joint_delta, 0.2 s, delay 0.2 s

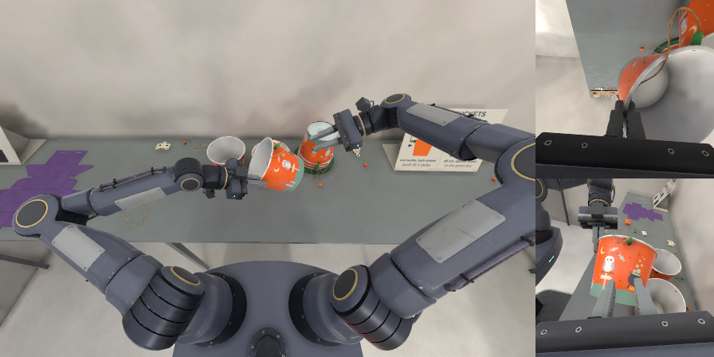R joints 34 29 33 87 26 76 58, 478 -150 358, -5 88 -48, 95 19 25, 26. L joints 57 65 90 129 -71 34 -17, 391 16 272, 24 -83 -50, 97 20 13, 4. Torso joints 572. Base. Head 0 54. Camera 46 0 776, 58 0 -81, 0 -100 0

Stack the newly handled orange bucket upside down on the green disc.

R502517489470575518635500 L559674489492524436379496 B500500500 E500500
